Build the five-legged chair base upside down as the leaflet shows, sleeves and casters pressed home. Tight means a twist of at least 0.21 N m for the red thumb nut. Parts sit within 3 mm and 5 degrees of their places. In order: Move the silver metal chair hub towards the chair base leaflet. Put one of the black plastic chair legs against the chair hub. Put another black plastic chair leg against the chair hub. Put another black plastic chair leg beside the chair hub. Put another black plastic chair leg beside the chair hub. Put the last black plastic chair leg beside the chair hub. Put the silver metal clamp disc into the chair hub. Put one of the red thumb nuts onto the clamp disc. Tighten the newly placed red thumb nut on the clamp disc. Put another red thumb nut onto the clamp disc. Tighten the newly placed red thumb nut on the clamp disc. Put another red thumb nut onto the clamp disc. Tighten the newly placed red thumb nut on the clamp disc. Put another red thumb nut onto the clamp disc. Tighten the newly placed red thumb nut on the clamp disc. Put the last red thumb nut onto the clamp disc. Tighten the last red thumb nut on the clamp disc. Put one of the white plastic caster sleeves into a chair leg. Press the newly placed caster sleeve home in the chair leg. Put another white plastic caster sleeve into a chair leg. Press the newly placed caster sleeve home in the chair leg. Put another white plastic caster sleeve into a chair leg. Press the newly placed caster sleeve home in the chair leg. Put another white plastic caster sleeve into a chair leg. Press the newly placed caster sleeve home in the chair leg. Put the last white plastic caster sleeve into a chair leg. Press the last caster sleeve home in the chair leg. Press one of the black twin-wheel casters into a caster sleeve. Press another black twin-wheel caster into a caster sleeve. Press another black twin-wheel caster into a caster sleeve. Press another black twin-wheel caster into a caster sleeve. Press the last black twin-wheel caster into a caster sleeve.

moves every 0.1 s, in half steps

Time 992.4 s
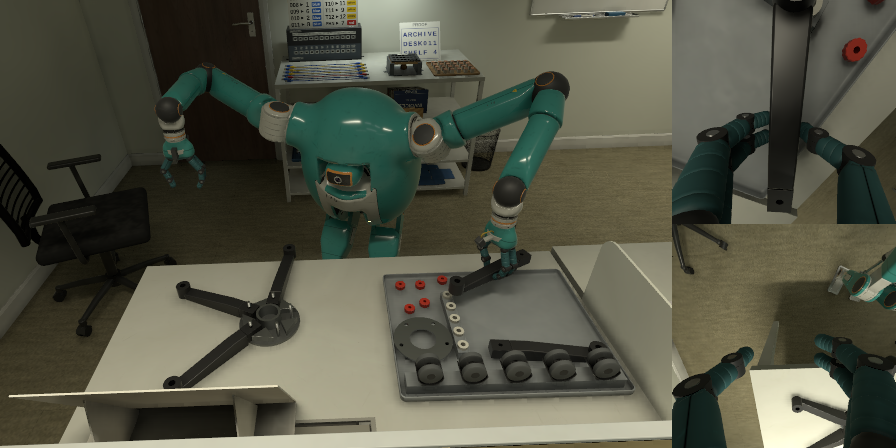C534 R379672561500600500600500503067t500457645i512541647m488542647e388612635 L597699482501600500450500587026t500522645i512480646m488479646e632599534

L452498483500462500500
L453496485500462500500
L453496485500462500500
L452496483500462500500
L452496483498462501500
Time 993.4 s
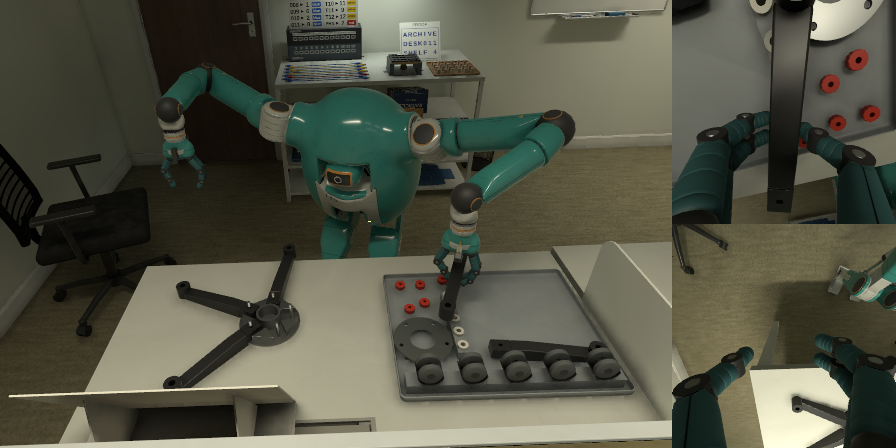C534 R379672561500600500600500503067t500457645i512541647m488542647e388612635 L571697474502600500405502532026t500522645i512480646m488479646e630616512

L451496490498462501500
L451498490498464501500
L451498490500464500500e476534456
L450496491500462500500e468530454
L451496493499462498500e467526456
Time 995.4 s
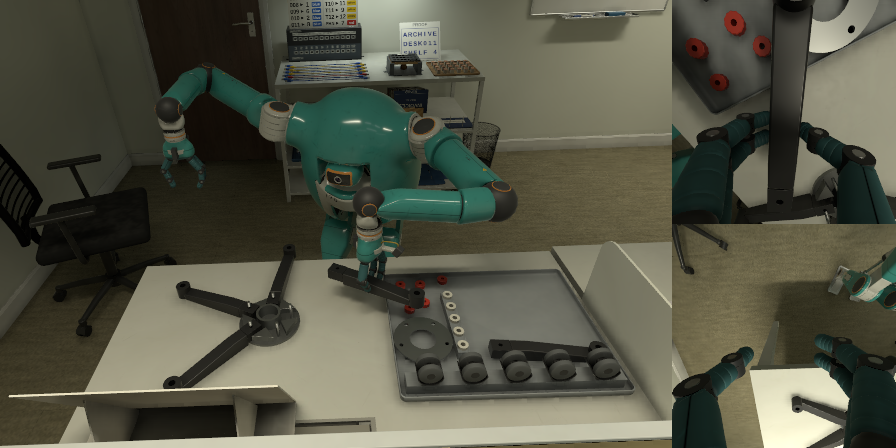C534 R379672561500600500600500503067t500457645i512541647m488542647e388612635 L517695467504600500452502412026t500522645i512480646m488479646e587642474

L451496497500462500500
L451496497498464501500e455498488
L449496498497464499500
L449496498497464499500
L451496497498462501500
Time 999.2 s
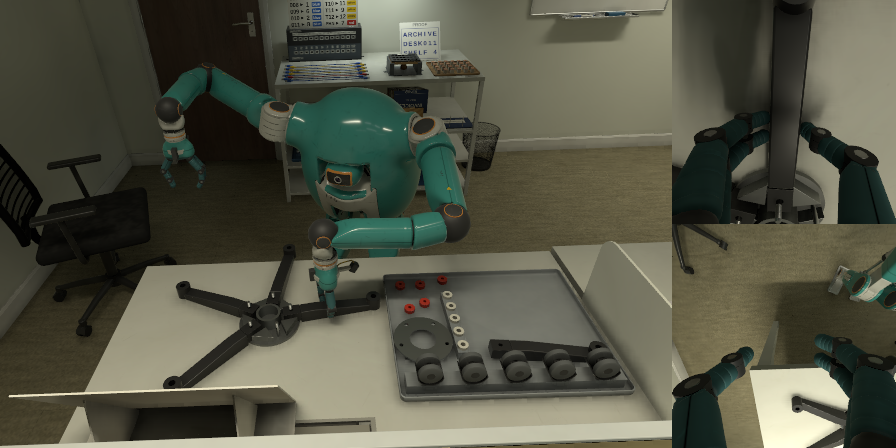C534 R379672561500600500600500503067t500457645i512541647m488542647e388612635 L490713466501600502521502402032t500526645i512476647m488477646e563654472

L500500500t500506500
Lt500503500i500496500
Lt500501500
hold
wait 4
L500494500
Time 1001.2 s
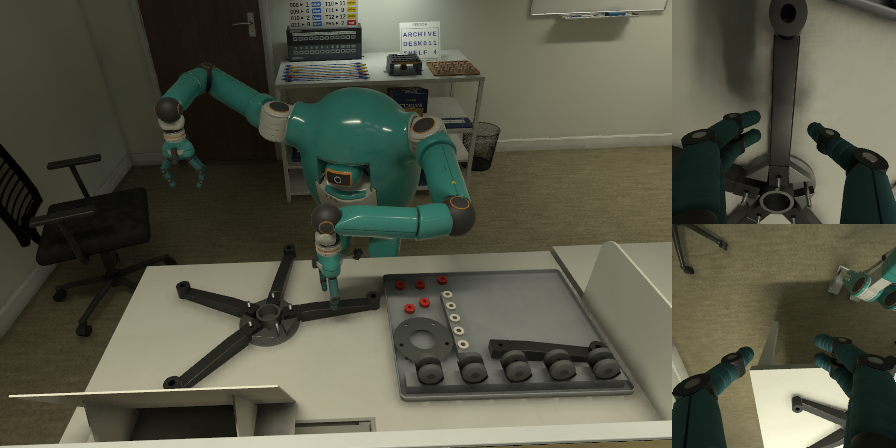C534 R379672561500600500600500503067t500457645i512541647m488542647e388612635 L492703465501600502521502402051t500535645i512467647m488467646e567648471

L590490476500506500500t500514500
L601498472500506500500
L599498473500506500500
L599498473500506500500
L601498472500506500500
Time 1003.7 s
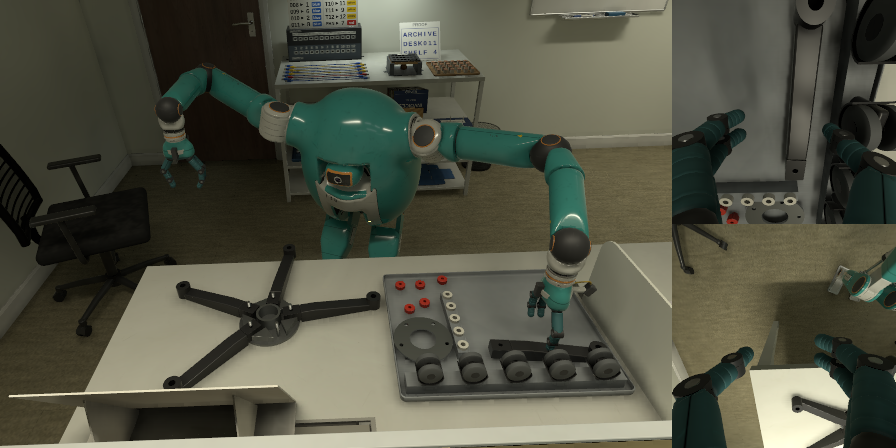C534 R379672561500600500600500503067t500457645i512541647m488542647e388612635 L613702433500600500494500400085t500552645i512449647m488449646e628627504

hold
hold
hold
L500520500
L503538501
L504542500500498500500
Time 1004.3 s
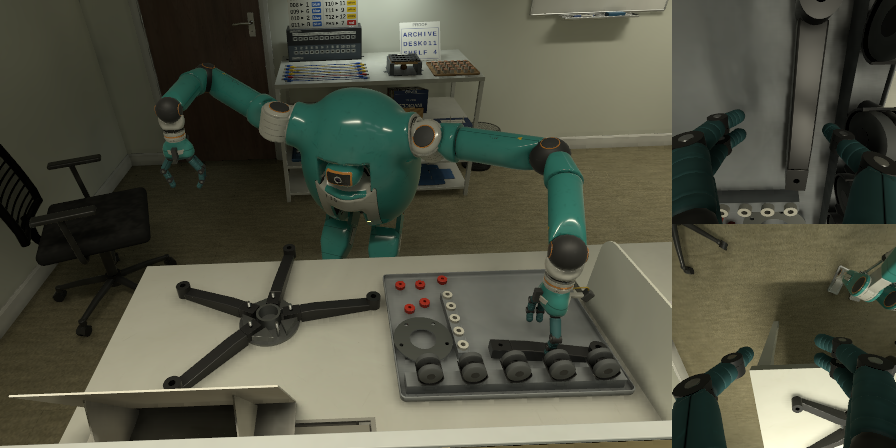C534 R379672561500600500600500503067t500457645i512541647m488542647e388612635 L614707433500600500495500400085t500552645i512449647m488449646e628629504

L502536499e496510493
L500528500e495502496
L499518498e498504496
L500510500
hold
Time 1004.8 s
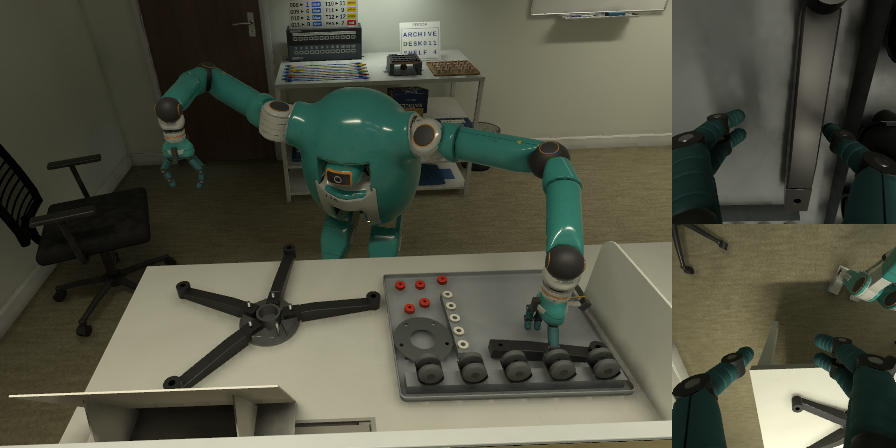C534 R379672561500600500600500503067t500457645i512541647m488542647e388612635 L614713433500600500495500400085t500552645i512449647m488449646e627631502

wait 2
Lt500493500i500504500m500506500
hold
Li500504500
Lt500503500i500505500m500505500
Lm500505500
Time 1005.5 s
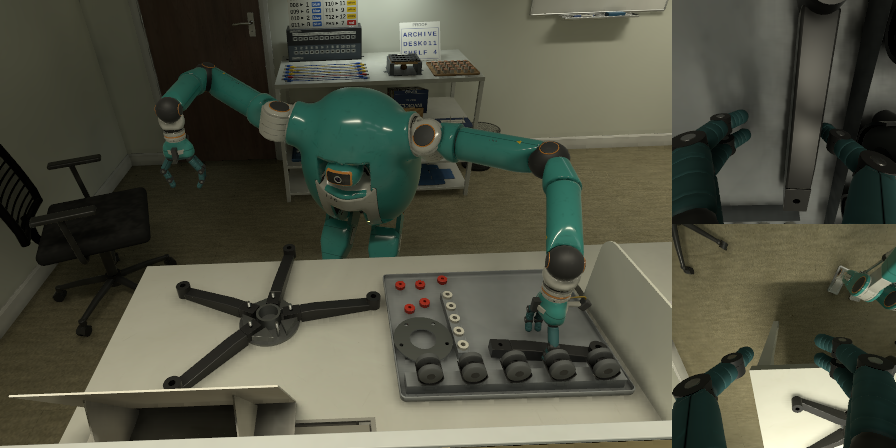C534 R379672561500600500600500503067t500457645i512541647m488542647e388612635 L614713433500600500495500400076t500547645i512453647m488455646e627631502

Li500505500m500505500
Li500505500m500505500
Li500505500m500505500
Li500505500m500505500
Li500505500m500505500
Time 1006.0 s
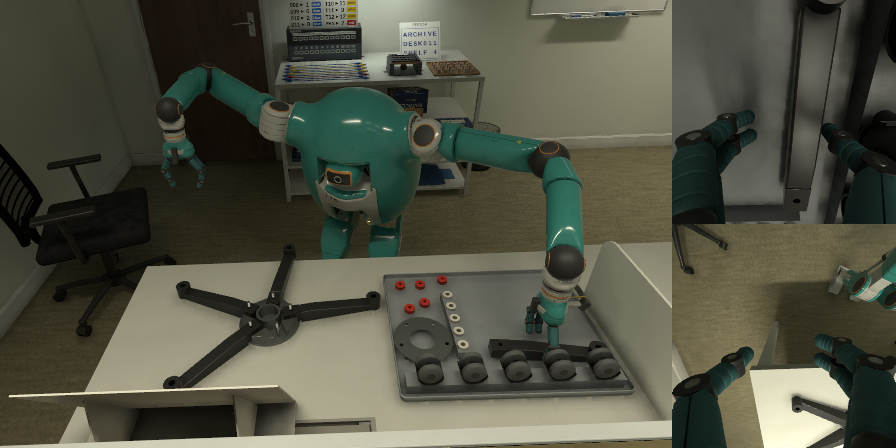C534 R379672561500600500600500503067t500457645i512541647m488542647e388612635 L614713433500600500495500400072t500550645i512461647m488463646e627631502

Li500505500m500505500
Li500505500m500505500
Li500505500m500505500
Li500505500m500505500
Li500505500m500505500
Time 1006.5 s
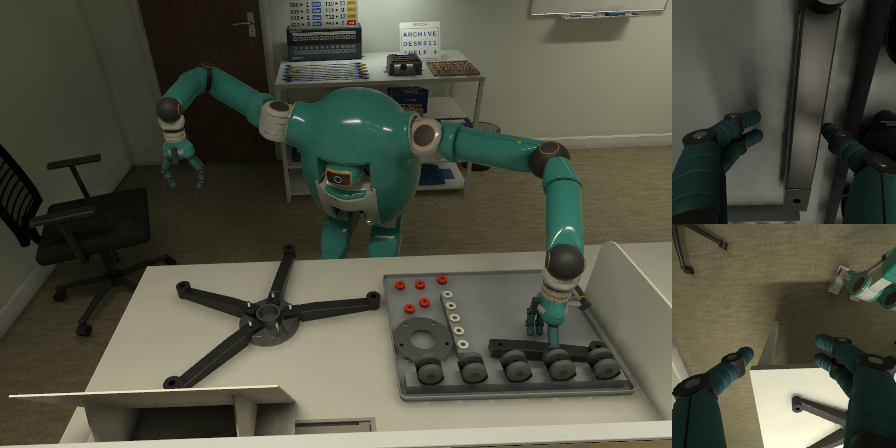C534 R379672561500600500600500503067t500457645i512541647m488542647e388612635 L614713433500600500495500400065t500550645i512468647m488470646e627631502

Li500506500m500505500
Li500506500m500505500
Li500506500m500505500
Li500506500m500505500
Li500506500m500505500
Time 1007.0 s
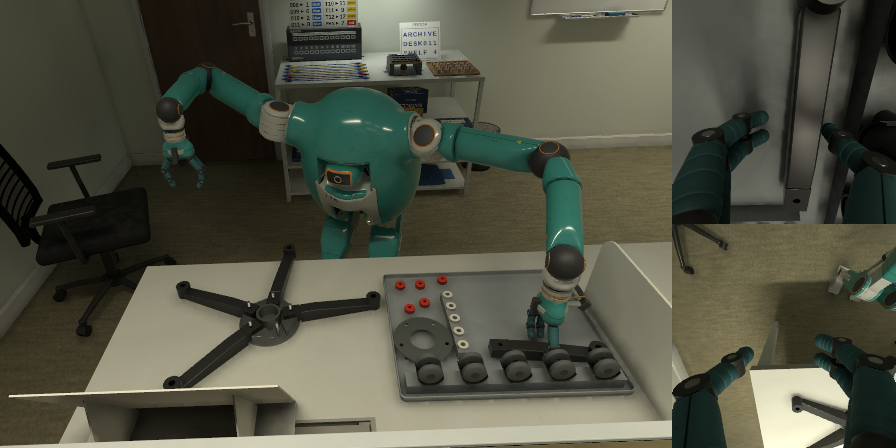C534 R379672561500600500600500503067t500457645i512541647m488542647e388612635 L614713433500600500495500400057t500550645i512476647m488477646e627631502

Li500506500m500505500
Li500506500m500505500
Li500506500m500505500
Li500506500m500505500
Li500506500m500505500
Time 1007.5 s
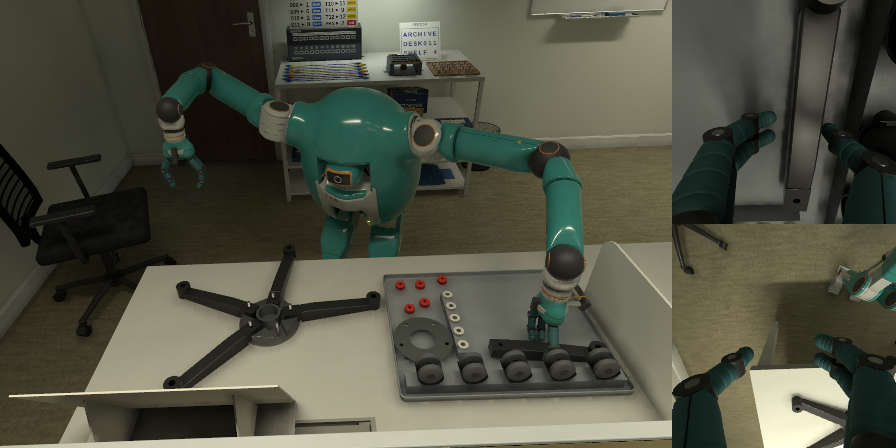C534 R379672561500600500600500503067t500457645i512541647m488542647e388612635 L614713433500600500495500400050t500550645i512484647m488483646e627631502

Li500506500m500505500
Li500506500m500505500
Li500506499m500505500
Li500506499m500505500
Li500505500m500505500
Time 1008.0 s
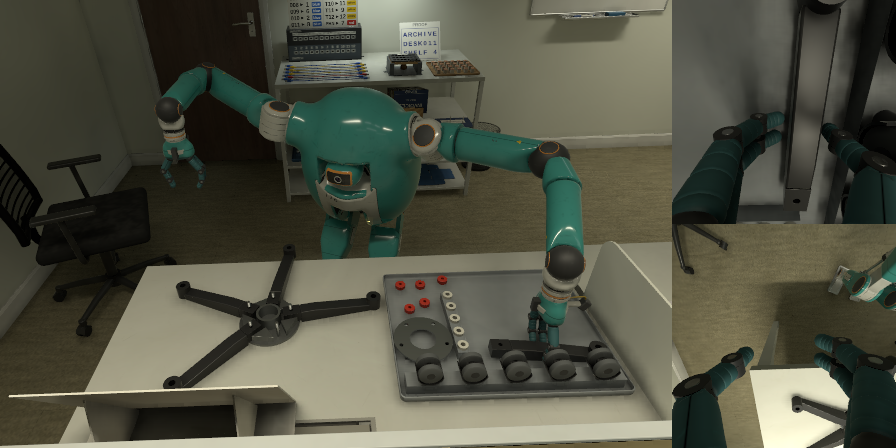C534 R379672561500600500600500503067t500457645i512541647m488542647e388612635 L614713433500600500495500400041t500550645i512493646m488491647e627631502

Li500503500m500505500
Lt500490500i500504498m500505498
Lt500495500i500501500m500502500
Lt500494500m500501500
Lt500493500i500504499m500504499
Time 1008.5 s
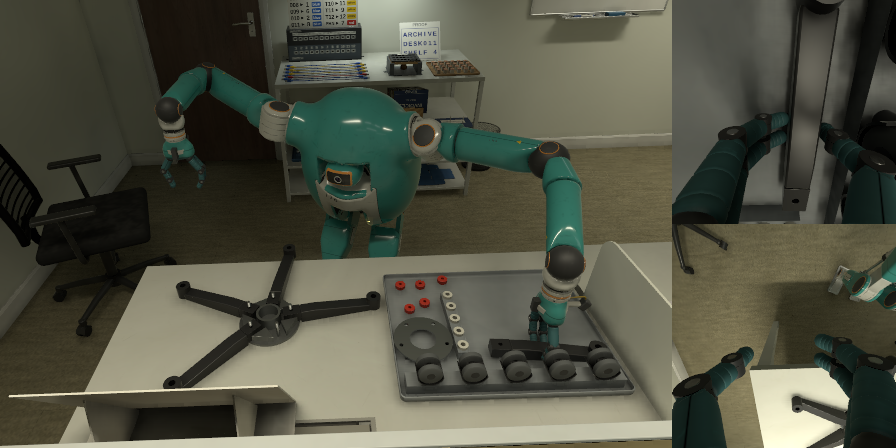C534 R379672561500600500600500503067t500457645i512541647m488542647e388612635 L614713433500600500495500400032t500545645i512496646m488496646e627631502

Lt500481498i500512494m500512494
Lt500470494i500519489m500519489
Lt500471493i500520488m500519488
Lt500469492i500523488m500522488
hold
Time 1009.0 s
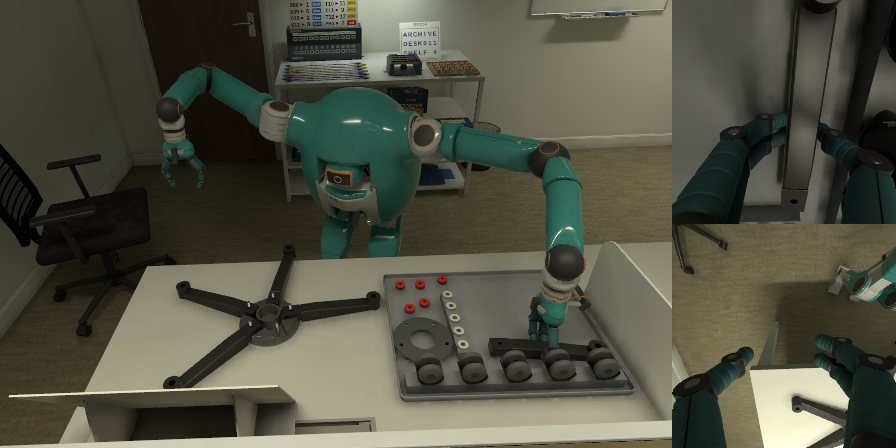C534 R379672561500600500600500503067t500457645i512541647m488542647e388612635 L614713433500600500495500400026t500541645i512498646m488498645e627631502

hold
L500478500i500523487m500522488
L500454500
L500432500
L493420499500502500500
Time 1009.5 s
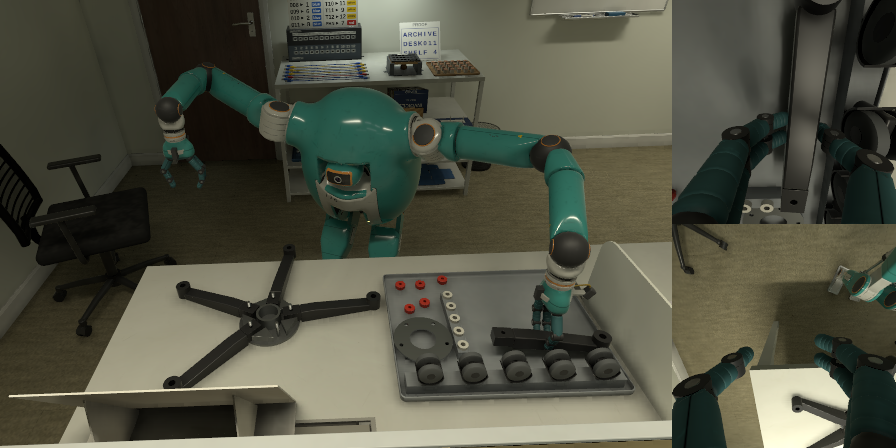C534 R379672561500600500600500503067t500457645i512541647m488542647e388612635 L614702433500600500495500400026t500541645i512498647m488498646e627627504

L473418492500510500500
L453424485500518500500
L436430478499526498500
L425440475497530499500
L415456473497530499500
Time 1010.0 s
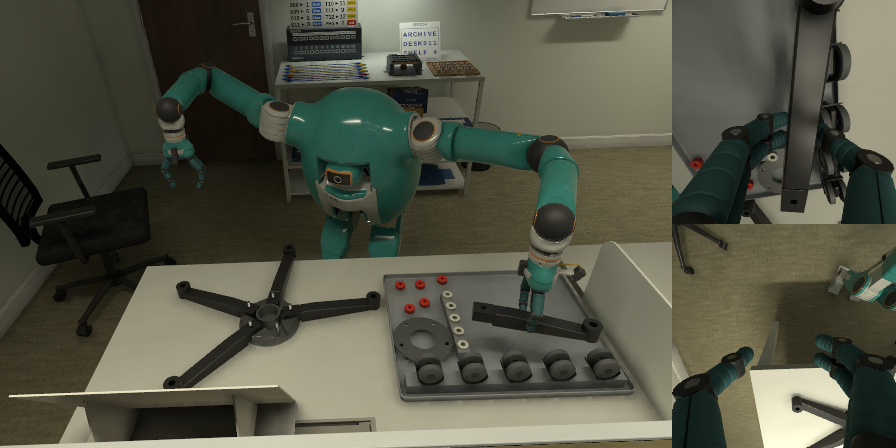C534 R379672561500600500600500503067t500457645i512541647m488542647e388612635 L598683427500600499474499403026t500541645i512498647m488498646e624626499

L411470471499532498500
L413490470499532498500
L419502473499530498500
L439506481499524498500
L461506487497516499500
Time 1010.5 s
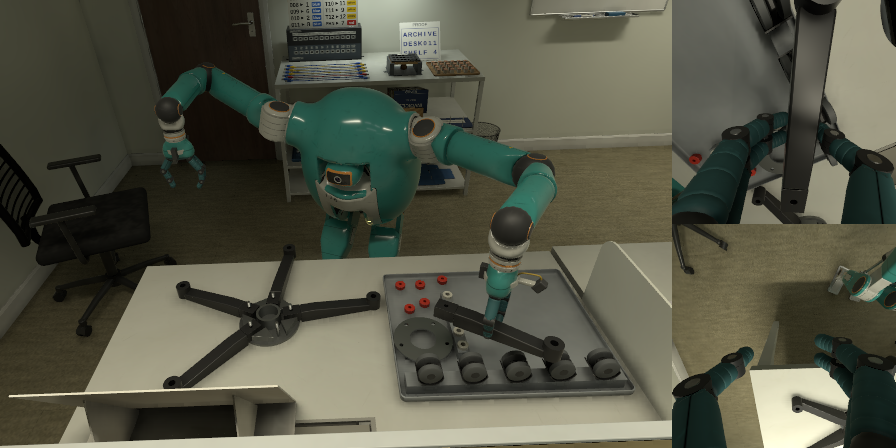C534 R379672561500600500600500503067t500457645i512541647m488542647e388612635 L577681421502600498450499414026t500541645i512498647m488498646e612631487

L481504494
hold
L500498500
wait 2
B501497500
B502493500
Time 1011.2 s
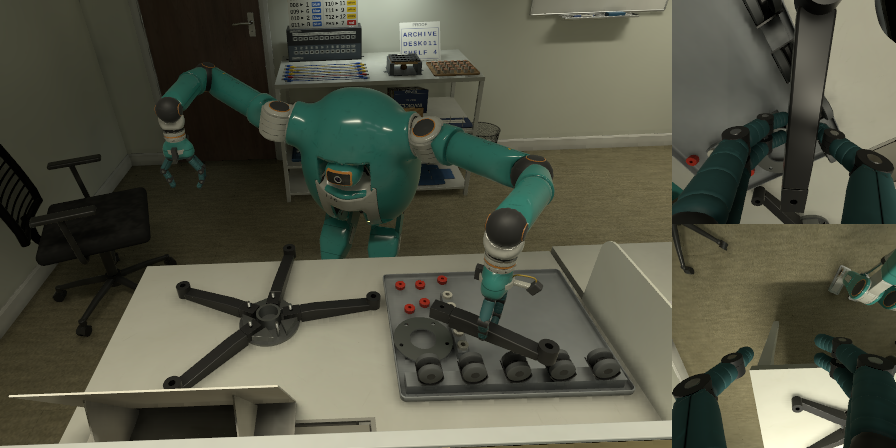C534 R379671561500600500600500503067t500457645i512541647m488542647e388612635 L576682420501600497448498414026t500541645i512498647m488498646e611632487

B502488500
B503483499
B504479499
B506475500
B506472500
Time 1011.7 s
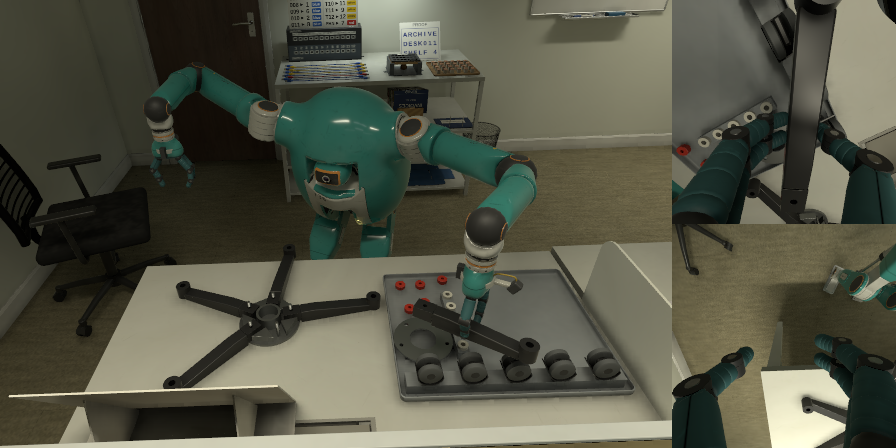C534 R370671562500600500600500503067t500457645i512541647m488542647e378612636 L567682421501600497448498414026t500541645i512498647m488498646e600632488

B507469499
L498498501 B507467499
B507465500
B508464500
B508463499
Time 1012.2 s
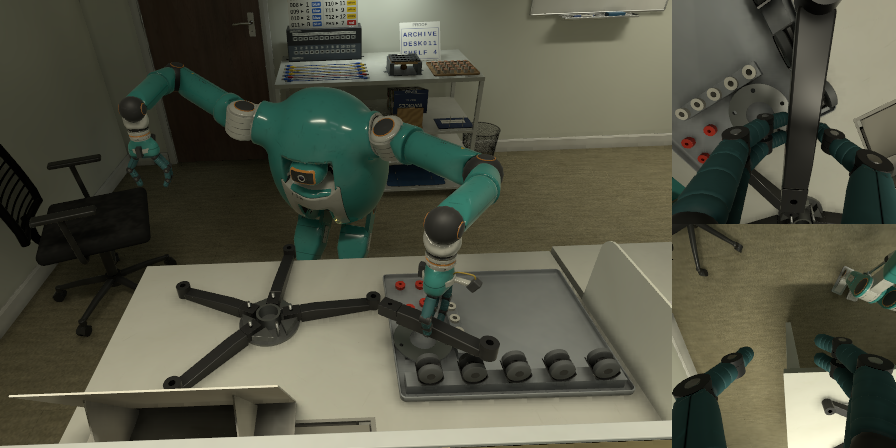C534 R349672565500600500600500503067t500457645i512541647m488542647e359612639 L546682423502600497448498415026t500541645i512498647m488498646e581632490

B508464499
Li500524485 B507465499
B507467500
B507470500
B506472499
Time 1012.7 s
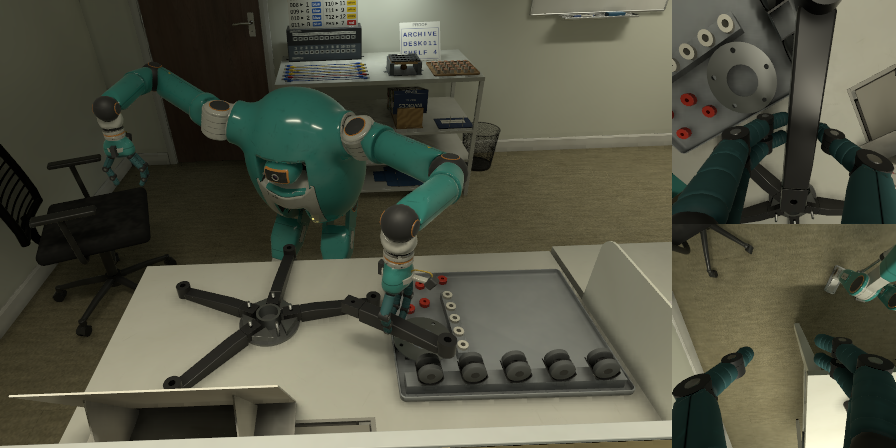C534 R330672567500600500600500503067t500457645i512541647m488542647e340612641 L526682425502600497448498415026t500541645i512498647m488498646e562632492

B505475499
B504479500
B503484500
B503489500
B502493500
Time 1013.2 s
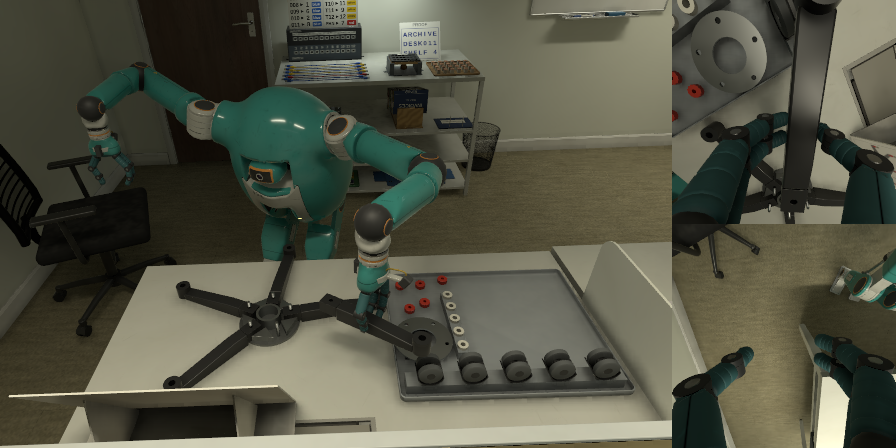C534 R319672569500600500600500502067t500457645i512541647m488542647e329612643 L515682427502600497448498415026t500541645i512498647m488498646e551632493

hold
hold
hold
hold
hold
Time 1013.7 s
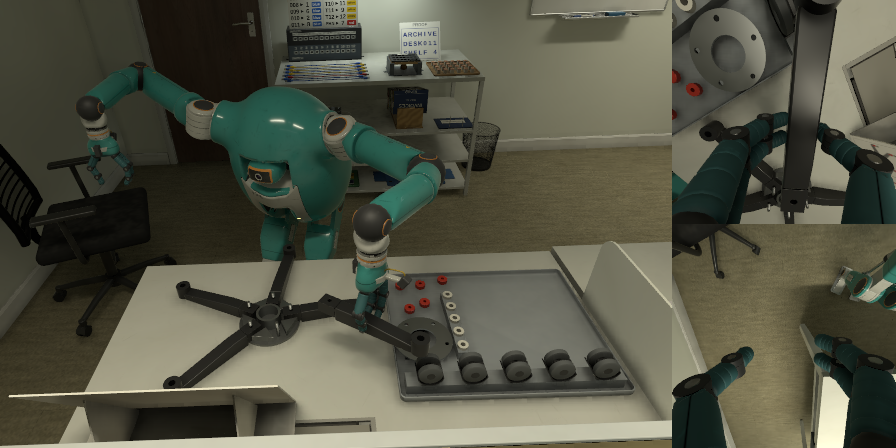C534 R319672569500600500600500502067t500457645i512541647m488542647e329612643 L515682427502600497448498415026t500541645i512498647m488498646e550632493

hold
hold
L479504500500508500500
L455510502499516498500
L433518502499522498500
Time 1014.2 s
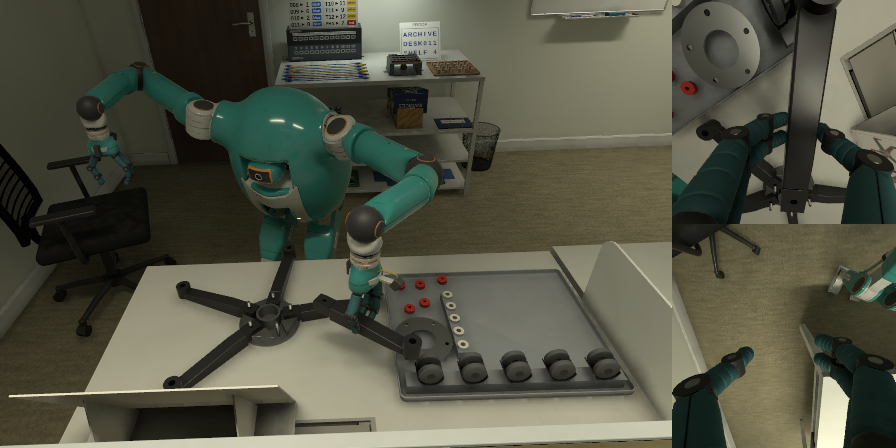C534 R319672569500600500600500502067t500457645i512541647m488542647e329612643 L510683427502600497443499418026t500541645i512498647m488498646e548633491

L420520503499528498500
L412522502499532498500
L410522501499532498500
L411522500499530498500
L412524502497530499500
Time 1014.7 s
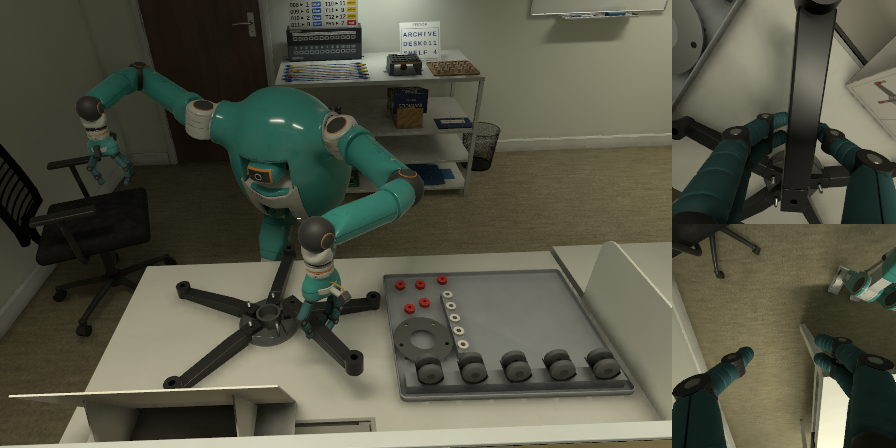C534 R319672569500600500600500502067t500457645i512541647m488542647e329612643 L487690427503600496422500437026t500541645i512498647m488498646e535638484

L428526502497526499500
L448526501499518498500
L472522499500510500500
L489518501
hold
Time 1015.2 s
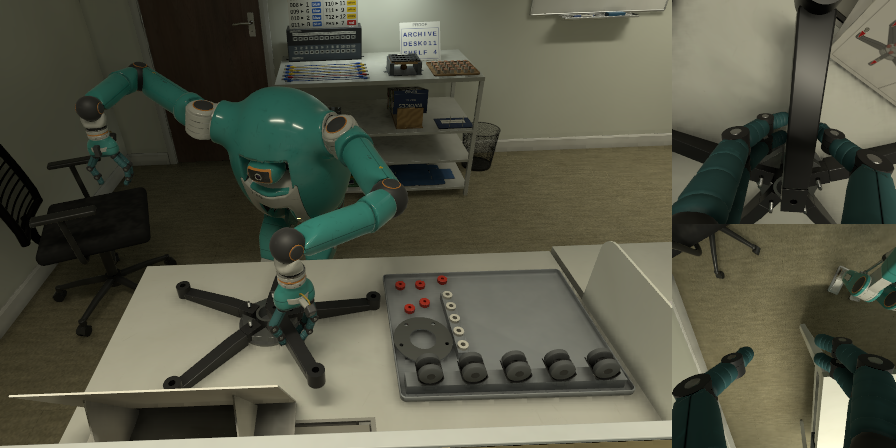C534 R318672569500600500600500503067t500457645i512541647m488542647e329612643 L474696427503600495413500450026t500541645i512498647m488498646e527642481

L500502500
hold
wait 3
L501498502
hold
hold
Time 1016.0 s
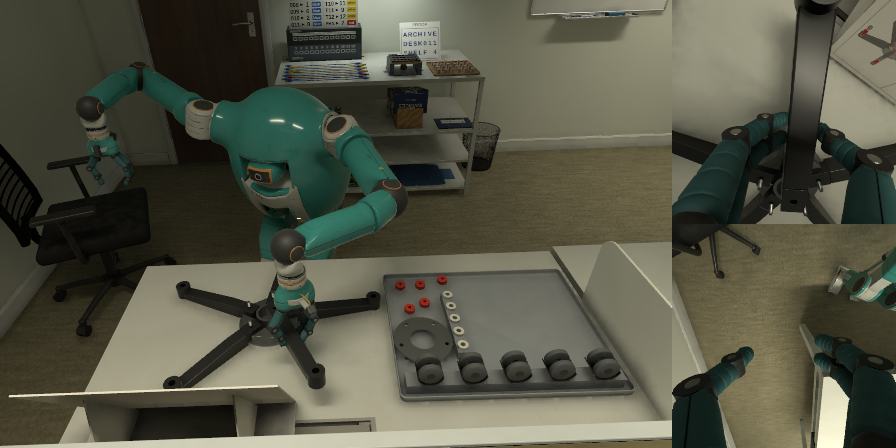C534 R319672569500600500600500502067t500457645i512541647m488542647e329612643 L474697428503600495414500450026t500541645i512498647m488498646e528642481

hold
L502506499500498496500
L503512496500498491500
L501516497
L502516499499500498500
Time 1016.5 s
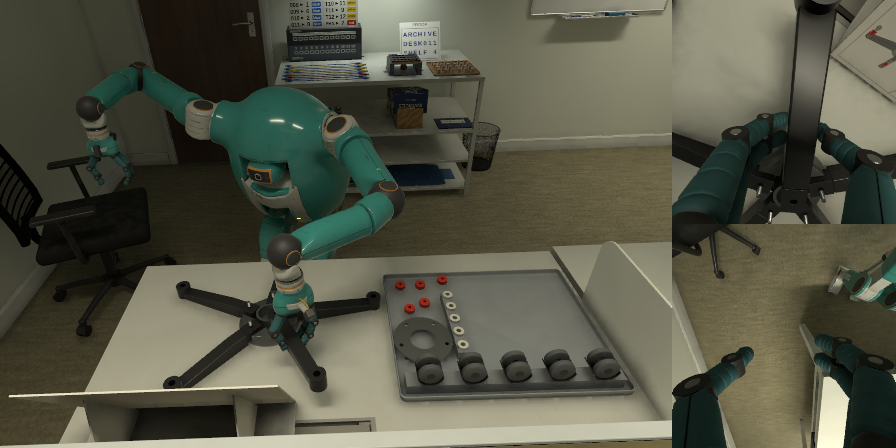C534 R318672569500600500600500502067t500457645i512541647m488542647e329612643 L475700427507600495414503449026t500541645i512498647m488498646e526643481

L502522499
L500526500
L500532500
L500536500
L500534500503500501500
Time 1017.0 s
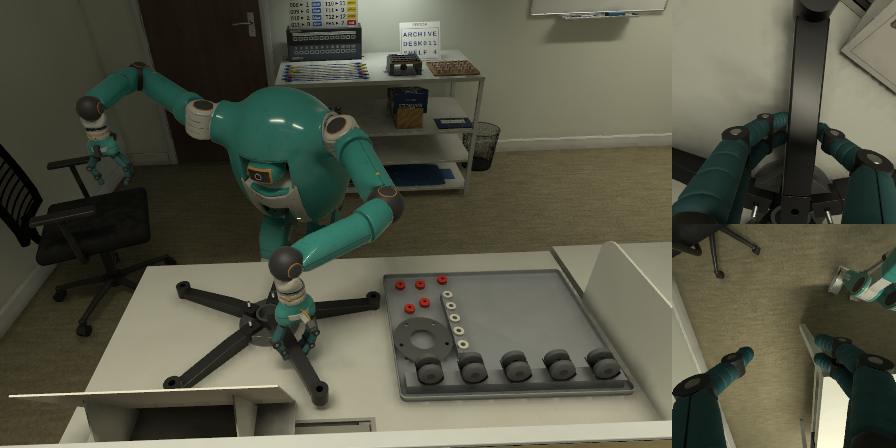C534 R318672569500600500600500502067t500457645i512541647m488542647e329612643 L475707427507600495414503449025t500541645i512498647m488498646e526647481

L500530500504500503500
L502522499504500503500
L502514499506500503500
hold
hold
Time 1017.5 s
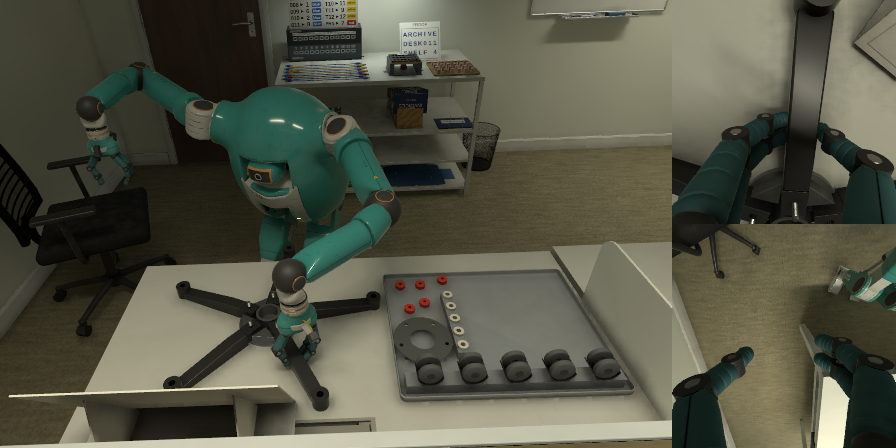C534 R318672569500600500600500502067t500457645i512541647m488542647e329612643 L475713427504600500414504449025t500541645i512499646m488498646e524650481

hold
L499498498498502501500
L496498497500506500500
L496498497500506500500
L496498497500506500500
hold
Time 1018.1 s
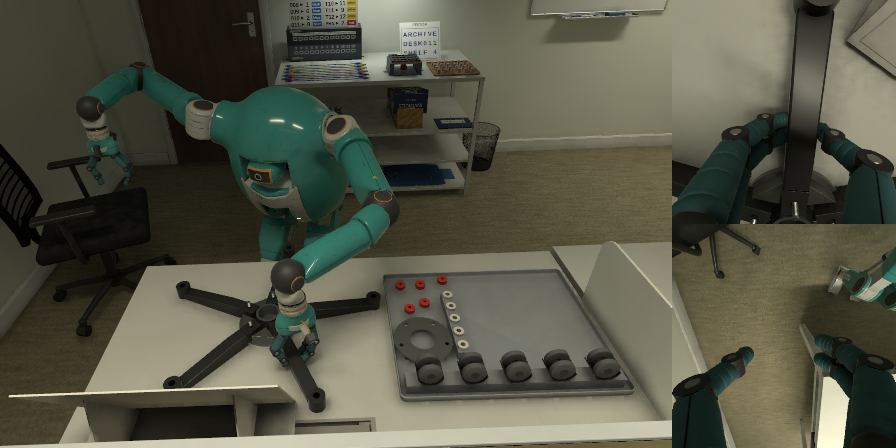C534 R318672569500600500600500502067t500457645i512541647m488542647e329612643 L474713426504600500412504453026t500541645i512499646m488498646e523649481

hold
hold
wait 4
L503498501500496500500
L504498503500494500500
hold
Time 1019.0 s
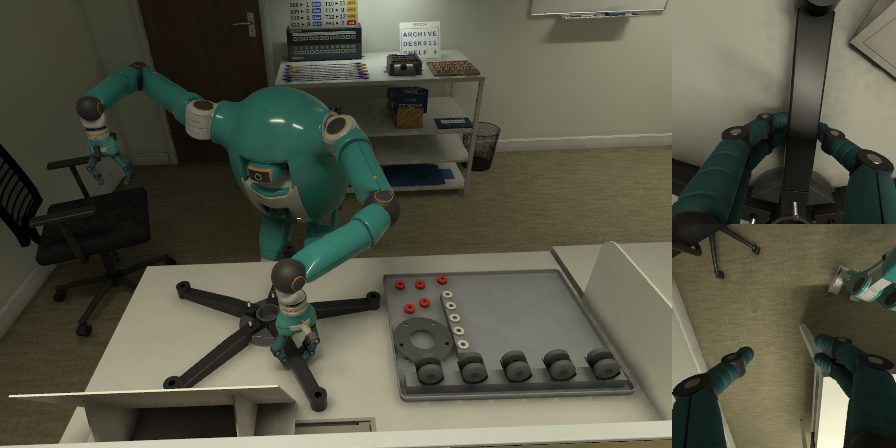C534 R319672569500600500600500502067t500457645i512541647m488542647e329612643 L475712427504600500413504450026t500541645i512499646m488498646e523649481

L501500502
hold
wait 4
Lt500484497i500513493m500511494
Lt500501500i500501500m500501500
Lt500501500i500498500m500499500
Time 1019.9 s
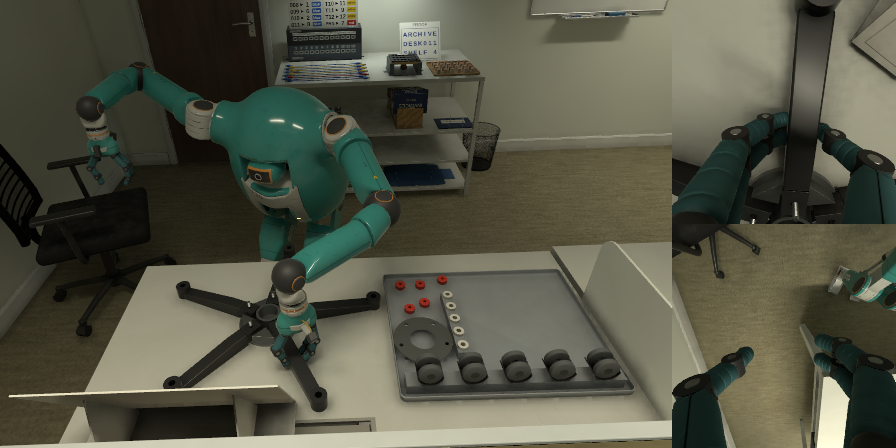C534 R319672569500600500600500502067t500457645i512541647m488542647e329612643 L475713427504600500413504450027t500543645i512498647m488498646e524649481

Lt500502500i500497500m500497500
Lt500502500i500496500m500496500
Lt500507500i500488500m500487500
Lt500515500i500473500m500472500
Lt500519500i500465500m500463500
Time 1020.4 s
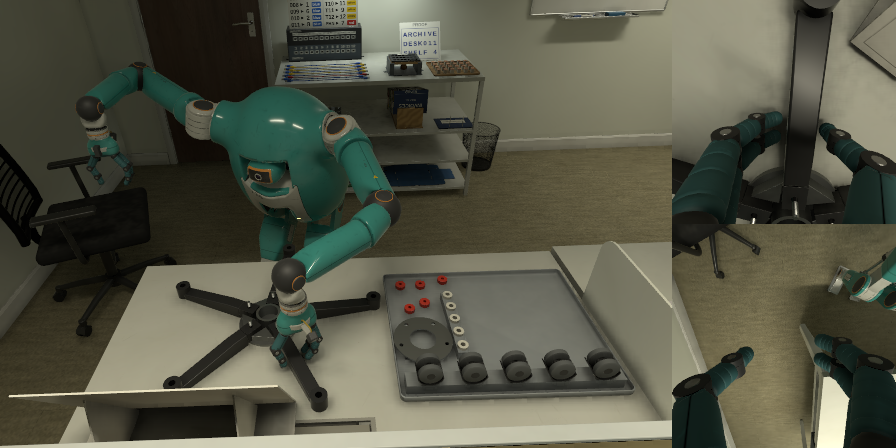C534 R319672569500600500600500502067t500457645i512541647m488542647e329612643 L475712427504600500413504450048t500551646i512486647m488485647e524649481

Lt500514500i500468500m500468500
Lt500505500
Lt500498500
Lt500494500
Lt500493500
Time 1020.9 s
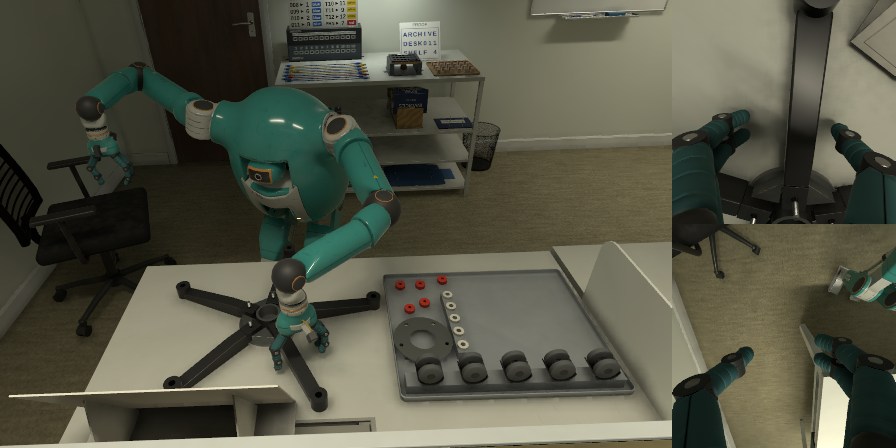C534 R319672569500600500600500502067t500457645i512541647m488542647e329612643 L475712427504600500413504450090t500562646i512455647m488454647e524649481

Lt500493500
Lt500493500
Lt500493500
L500492500t500493500
L500482500
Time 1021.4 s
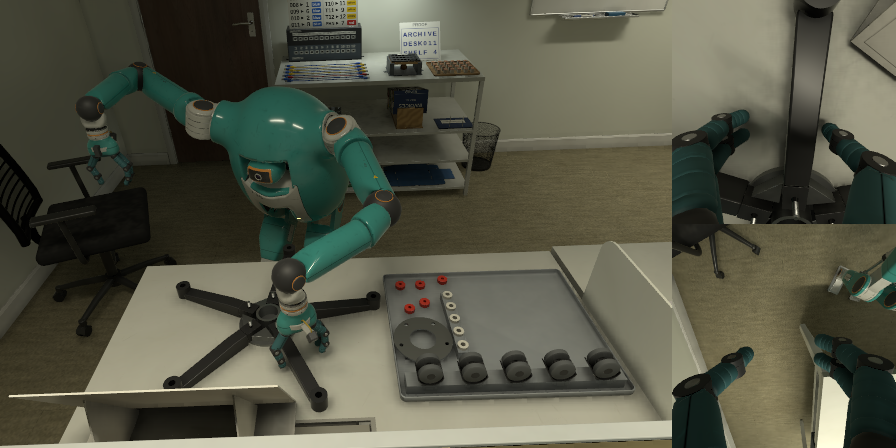C534 R319672569500600500600500502067t500457645i512541647m488542647e329612643 L475712427504600500413504450079t500550646i512454647m488453647e524649481

L500472500
L500464500
L500470500
L500484500
hold
